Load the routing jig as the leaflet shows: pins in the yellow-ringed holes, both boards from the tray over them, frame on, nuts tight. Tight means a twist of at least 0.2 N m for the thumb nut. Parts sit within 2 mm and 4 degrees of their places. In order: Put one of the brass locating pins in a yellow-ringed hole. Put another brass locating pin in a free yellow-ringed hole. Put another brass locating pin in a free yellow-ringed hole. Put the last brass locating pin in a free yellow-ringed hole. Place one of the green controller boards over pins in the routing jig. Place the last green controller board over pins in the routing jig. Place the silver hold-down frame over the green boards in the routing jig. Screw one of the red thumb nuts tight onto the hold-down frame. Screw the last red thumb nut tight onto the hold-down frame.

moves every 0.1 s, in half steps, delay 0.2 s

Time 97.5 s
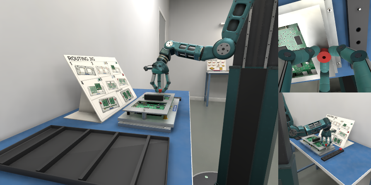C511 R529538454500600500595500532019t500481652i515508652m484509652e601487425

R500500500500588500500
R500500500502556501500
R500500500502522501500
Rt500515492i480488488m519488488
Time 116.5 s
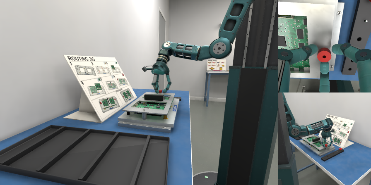C511 R529538454500600500571500570032t500476653i521512652m479512652e596485429

hold
Rt500506499i496498500m503498500
Rt500501499i496498500m504498500
R500500500i496498500
Rt500506498i494496497m506497497
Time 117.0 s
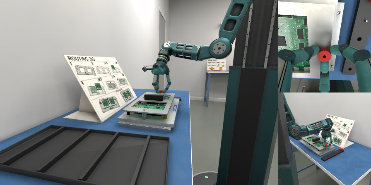C511 R529538454500600500571500570024t500480653i518510653m482510652e596485429

Rt500519491i479488486m521488487
Rt500530483i467481473m533481474
R500500500500524500500t500532479i464479468m536479469
R500500500500568500500i464479470
R502498501500604500500t500531480
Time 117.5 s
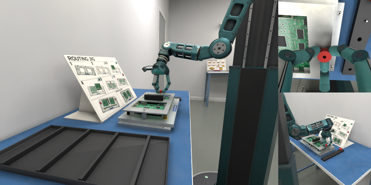C511 R529539454500600500575500566019t500482652i515509651m484509651e596485428

R502498501500618500500
R500498500502594501500
R500498500502548501500
hold
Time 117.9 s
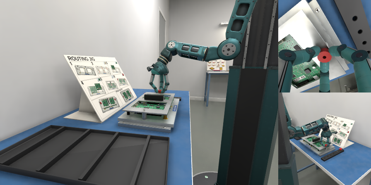C511 R529539454501600500600499502018t500483651i515509651m484509651e603487422

hold
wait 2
R503498499500504500500
R503496499
hold
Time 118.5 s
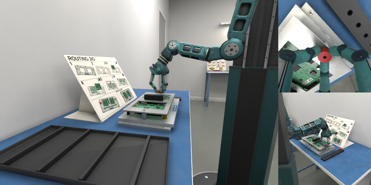C511 R529539454500600500600500497018t500483651i515509651m484509651e604487422

hold
R503496499500526500500
R503496499500546500500
R501496498502538501500
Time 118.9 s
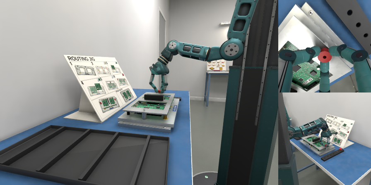C511 R529539454500600500600499491018t500483651i515509651m484509651e604487421

hold
hold
hold
Rt500516492i480488488m520488488
